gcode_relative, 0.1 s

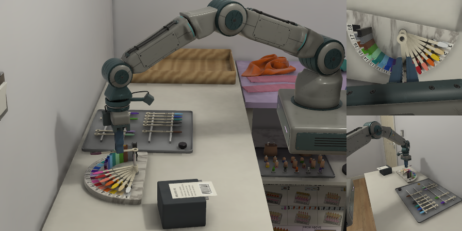R 666 312 106, 0 0 -100, -30 95 -1, 7. Base. Camera 434 1792 806, 5 -93 -37, -100 -5 0

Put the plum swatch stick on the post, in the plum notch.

G91 G1 X0.0 Y0.0 Z0.0 A0.0 B0.0 C0.0 S0.0
